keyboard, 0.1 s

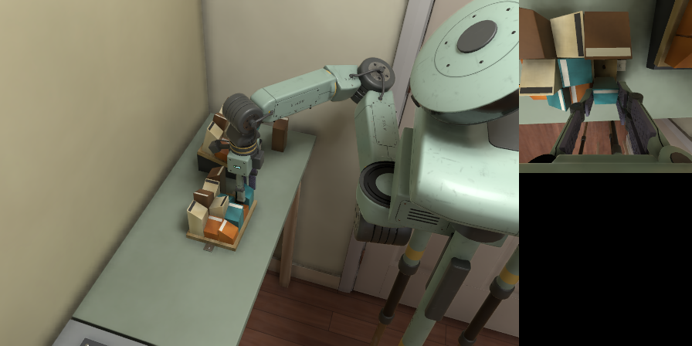R -22 858 838, 1 100 5, 32 -5 94, 37. Base. Camera 932, 1 69 72, 100 -2 0

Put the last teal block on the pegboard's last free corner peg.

> f3 x37
